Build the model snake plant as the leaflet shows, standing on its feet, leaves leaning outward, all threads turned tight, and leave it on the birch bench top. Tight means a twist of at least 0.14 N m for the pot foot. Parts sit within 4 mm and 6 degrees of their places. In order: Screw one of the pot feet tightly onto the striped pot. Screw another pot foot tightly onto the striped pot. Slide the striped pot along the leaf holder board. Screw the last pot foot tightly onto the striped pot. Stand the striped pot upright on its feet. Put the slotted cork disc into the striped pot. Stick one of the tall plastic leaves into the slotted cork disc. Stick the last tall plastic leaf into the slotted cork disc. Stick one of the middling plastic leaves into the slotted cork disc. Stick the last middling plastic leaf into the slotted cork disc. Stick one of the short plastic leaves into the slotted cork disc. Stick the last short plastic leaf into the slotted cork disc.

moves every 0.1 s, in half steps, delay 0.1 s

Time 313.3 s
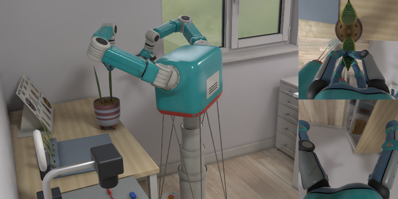C521 R481666837465593510409464520126t500406607i594500609m500595609r405500609e553608880 L440643754494600497407496537002t500509622i508500622m500494622r495500622e437598684

L502508500t498492495i484496490r529497475
L502508498t498492495i484496490r529497475
L502496498t498491495i482496489m500524482r530497473
L500496498t498490494i481496487m500525480r531497471
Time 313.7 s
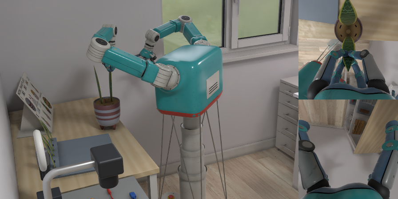C521 R481666837465593510409464520126t500406607i594500609m500595609r405500609e553608880 L440643754494600497407496537001t500509621i508500622m500494622r495500622e437599684

Lt498490494i481496487r531497471
Lt498490494i481496487r531497471
Lt498490494i481496487r531497471
Lt498490494i481496487r531497471
Lt498492495i484498490m500521485r527498478
Lt499497498i494499497m500509495r511499493
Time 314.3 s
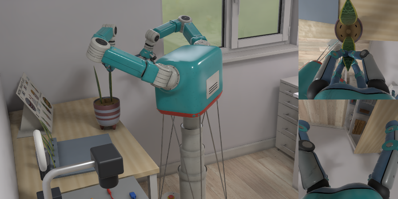C521 R481666837465593510409464520126t500406607i594500609m500595609r405500609e553608880 L440643754494600497407496537001t500509621i508500622m500494622r495500622e437599684

Lt500501500i501500500m500499500r499500500
Lt500502500i502500500m500498500r498500500
Lt500503500i503500500m500497500r498500500
Lt500504500i504500500m500497499r497500499
Lt500513501i513500500m500486500r485500499
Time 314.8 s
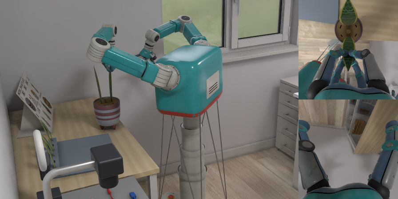C521 R481666837465593510409464520126t500406607i594500609m500595609r405500609e553608880 L440643754494600497407496537008t500512622i511500622m500491623r491500623e437599684

Lt500514501i514500500m500484500r482500499
Lt500508501i510500501m500488501r487500501
hold
hold
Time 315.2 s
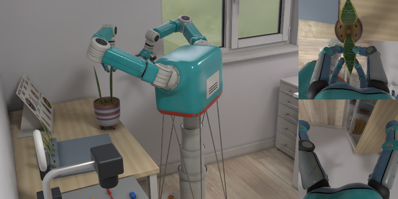C521 R481666837465593510409464520126t500406607i594500609m500595609r405500609e553608880 L440643754494600497407496537034t500524623i523500623m500477623r476500623e437599684

hold
L502494498
L502472500
L504444501
L503420494500494500500
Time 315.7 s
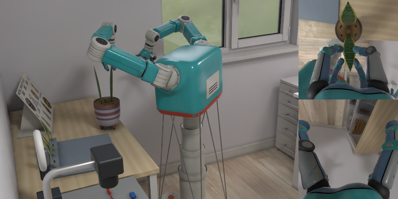C521 R481666837465593510409464520126t500406607i594500609m500595609r405500609e553608880 L440638754494600497407496537035t500524623i524500623m500476623r476500623e438597684

L494408485502484500500
L467430455504454502500e520472466
L439460422506420503500e519484432
L426484404506404503500
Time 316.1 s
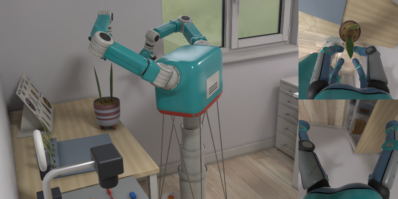C521 R481666837465593510409464520126t500406607i594500609m500595609r405500609e553608880 L433623745494600497400494502035t500524623i524500623m500476623r476500623e442591677

L426496404506402503500
L425512406506400503500
L425524406506402503500e515520431
L425536406507402505500e516520436
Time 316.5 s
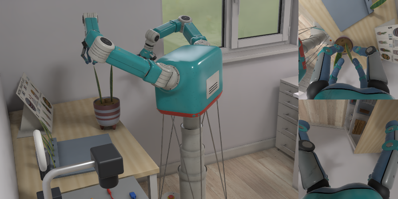C521 R481666837465593510409464520126t500406607i594500609m500595609r405500609e553608880 L416626724494600497426494433035t500524623i524500623m500476623r476500623e444595661

L427542408507404505500
L429544408506406503500
L429546410506406503500
L431552412508408503500
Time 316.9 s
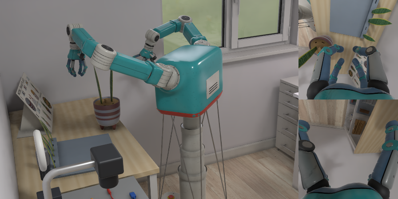C521 R481666837465593510409464520126t500406607i594500609m500595609r405500609e553608880 L400636704493600498489497401035t500524623i524500623m500476623r476500623e447601650

L432558415508412503500
L436566419506416503500e505520478
L441570426506422503500
L448568433506432503500
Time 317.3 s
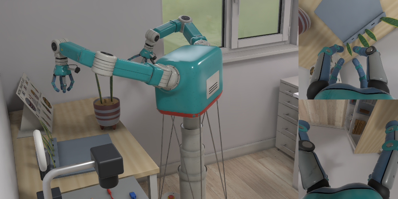C521 R481666837465593510409464520126t500406607i594500609m500595609r405500609e553608880 L385651687493600498551502414035t500524623i524500623m500476623r476500623e447606645

L455566440504440502500
L460560449504446502500
L463554455504452502500
L464544465504466502500
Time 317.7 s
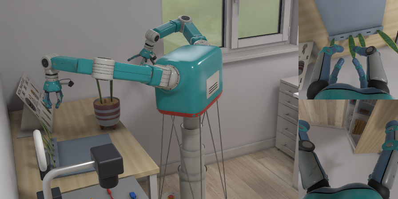C521 R481666837465593510409464520126t500406607i594500609m500595609r405500609e553608880 L376665675493600498582505442035t500524623i524500623m500476623r476500623e445611644

L465536473502480500500
L468526482500490500500
L471520490
L484510496
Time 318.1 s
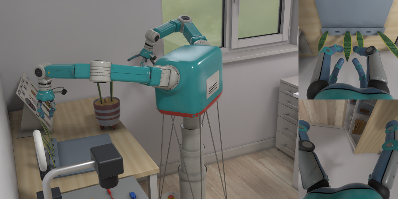C521 R481666837465593510409464520126t500406607i594500609m500595609r405500609e553608880 L368672671493600498587505451035t500524623i524500623m500476623r476500623e441615649

L496500498
hold
hold
hold
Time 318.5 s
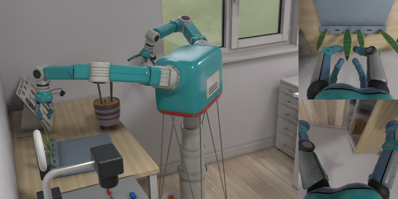C521 R481666837465593510409464520126t500406607i594500609m500595609r405500609e553608880 L368672670493600498587505451035t500524623i524500623m500476623r476500623e441616649

L482504496
L465512493
L468524496
L484532498
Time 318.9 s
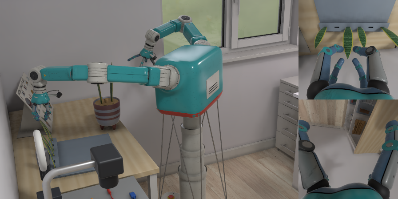C521 R481666837465593510409464520126t500406607i594500609m500595609r405500609e553608880 L362676670493600498587505451035t500524623i524500623m500476623r476500623e437619655

L500532500e496508503
L508528501
L510522501
L510518501
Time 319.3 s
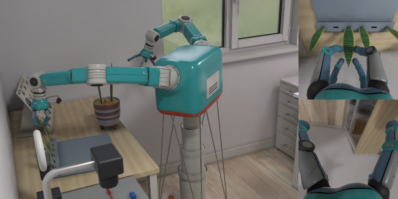C521 R481666837465593510409464520126t500406607i594500609m500595609r405500609e553608880 L363682670493600498587505451035t500524623i524500623m500476623r476500623e437620654

L506508501
L504502499
L502498498
hold
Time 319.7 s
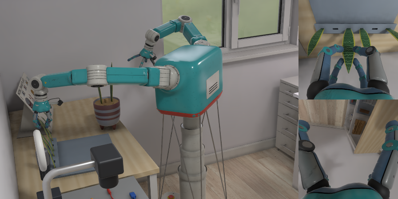C521 R481666837465593510409464520126t500406607i594500609m500595609r405500609e553608880 L363684670493600498587505451035t500524623i524500623m500476623r476500623e437621653

Lt500496500i495500500m500504500r504500500
Lm500505500r505500500
Lt500495500i494500500m500505500r505500500
Lt500495500i494500500m500505500r505500500
Lt500495500i494500500m500505500r505500500
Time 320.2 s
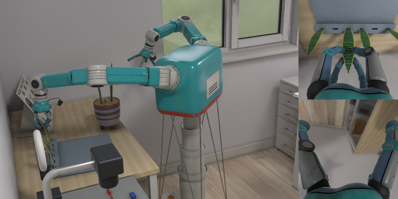C521 R481666837465593510409464520126t500406607i594500609m500595609r405500609e553608880 L363684670493600498587505451025t500519623i519500623m500480623r480500623e437621653

Lt500495500i494500500m500505500r506500500
Lt500495500i494500500m500506500r506500500
Lt500495500i494500500m500506500r506500500
Lt500495500i494500499m500506499r506500499
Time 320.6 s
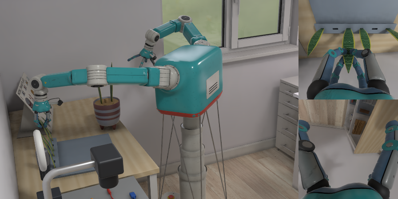C521 R481666837465593510409464520126t500406607i594500609m500595609r405500609e553608880 L363684670493600498587505451013t500513623i512500624m500486624r486500624e437621653

Lt500495500i494500499m500506499r506500499
Lt500495500i498500499m500502500
Lt500498499i494500497m500504498r505500498
Lt500493495i486500491m500514492r513500492
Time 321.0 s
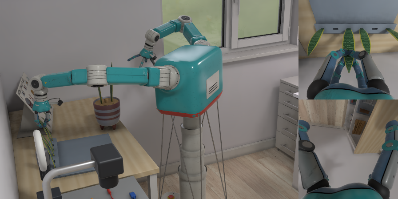C521 R481666837465593510409464520126t500406607i594500609m500595609r405500609e553608880 L363684670493600498587505451006t500509623i510500624m500490624r490500624e437621653

Lt500487491i478500486m500521486r521500486
Lt500486491i476500483m500523484r523500484
Lt500487492
Li476500484m500522485
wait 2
L500484498
L500472498
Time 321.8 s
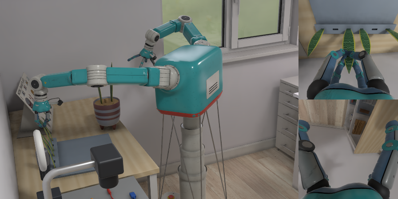C521 R481666837465593510409464520126t500406607i594500609m500595609r405500609e553608880 L363684670493600498587505451003t500507622i509500623m500491623r491500623e437620654

L500462498
L500460500
L500464500
L502470500
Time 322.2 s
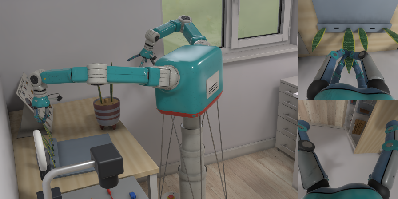C521 R481666837465593510409464520126t500406607i594500609m500595609r405500609e553608880 L363676670493600498587505451001t500507622i507500622m500492622r492500622e438618654

L502480500t500488492i479499486m501520487r519499487
hold
hold
hold
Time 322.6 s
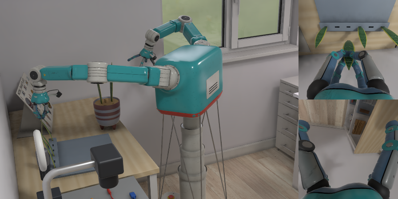C521 R481666837465593510409464520126t500406607i594500609m500595609r405500609e553608880 L363673670493600498587505451001t500507622i507500623m500493622r492500622e438617654

L509478511500504500500t500482487i472499477m500527478r527499479
L521460527498508500500t500481485i470500474m500529476r529500476
L538458551496514499500
L551466573494520497500e515470494
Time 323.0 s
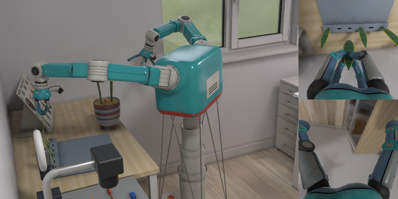C521 R481666837465593510409464520126t500406607i594500609m500595609r405500609e553608880 L368668676493600497584504445000t500506621i506500622m500493622r493500622e440614652

L559466588494526497500e510468503
L562460599494530497500
L561456603494534497500
L557454604493536495500
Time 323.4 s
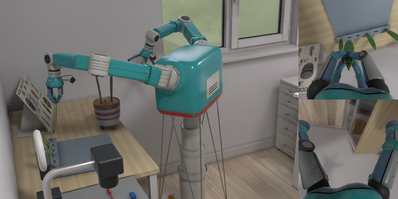C521 R481666837465593510409464520126t500406607i594500609m500595609r405500609e553608880 L380660697493600494569500428000t500506621i506500622m500493622r493500622e441608655

L553454606493538495500e487472553
L549452607493542495500e488470563
L545448607491544495500e486474575
L543448608491548493500e487478585
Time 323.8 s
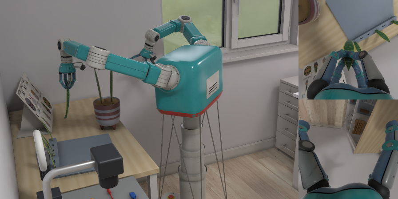C521 R481666837465593510409464520126t500406607i594500609m500595609r405500609e553608880 L391650720494599489544492410000t500506621i506500622m500493622r493500622e438602668

L541448608491552491500e492478594
L543448608489556491500e497480600
L547452609489562489500e503484605
L553458608490566487500e511488606
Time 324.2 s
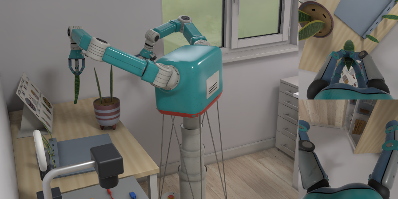C521 R481666837465593510409464520126t500406607i594500609m500595609r405500609e553608880 L400639744496598483502483401000t500506621i506500622m500493622r493500622e437597690

L562468599490568485500e520486599
L571480590490568485500e527482586
L577492574490562485500e530480568
L579502561492556487500e528484552
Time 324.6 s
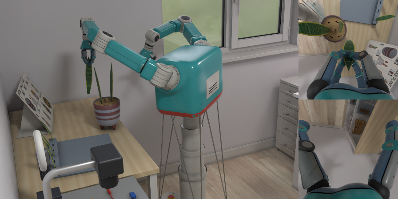C521 R481666837465593510409464520126t500406607i594500609m500595609r405500609e553608880 L415635764498597477452479415000t500506621i506500622m500493622r493500622e443594709

L573508546493546489500t500482486i470499473m501529475e520492535
L568512535495536489500e511498526
L556518519497528492500
L542522503499520494500
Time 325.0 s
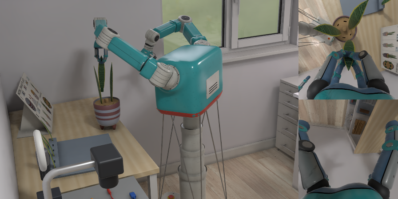C521 R481666837465593510409464520126t500406607i594500609m500595609r405500609e553608880 L430638772498596473428480434000t500506621i506500622m500493622r493500622e446593715

L524520487499512496500
L509518479t500482487m501529475
L500510484m501529475
Lm501529475
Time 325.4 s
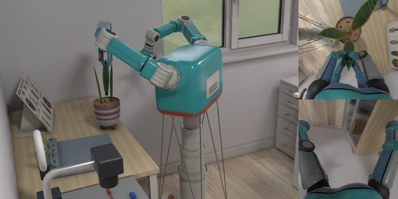C521 R481666837465593510409464520126t500406607i594500609m500595609r405500609e553608880 L433642769498596473424481438000t500506621i506500622m500493622r493500622e444594712

Lm501529475r528499477
hold
hold
L504506497502498498500
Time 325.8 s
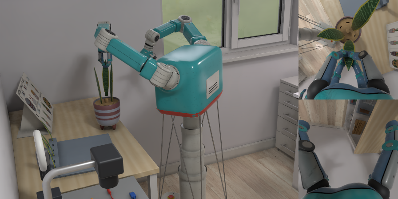C521 R481666837465593510409464520126t500406607i594500609m500595609r405500609e553608880 L432642769498596473424481438000t500506621i506500622m500493622r493500622e444594712

L505516495502496496500
L503516494502496496500
L502512496502496498500
L502506498
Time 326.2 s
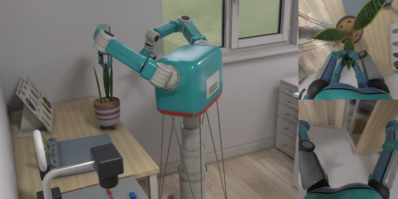C521 R481666837465593510409464520126t500406607i594500609m500595609r405500609e553608880 L433646768501597474425484435000t500506621i506500622m500493622r493500622e442595710

L502500498
hold
hold
hold
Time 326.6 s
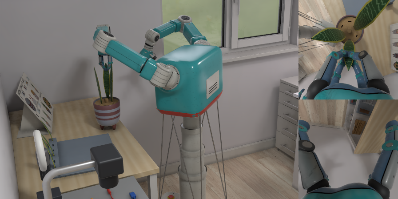C521 R481666837465593510409464520126t500406607i594500609m500595609r405500609e553608880 L433646768501597475426484435000t500506621i506500622m500493622r493500622e442595710

L502500496500504500500
L503504494500506500500
L501506496
L500506498
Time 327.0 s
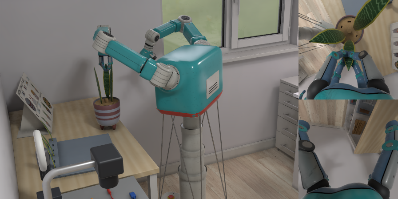C521 R481666837465593510409464520126t500406607i594500609m500595609r405500609e553608880 L433648768501597475424484437000t500506621i506500622m500493622r493500622e441596709

L502508500
L502510498
L502510498
L502508498
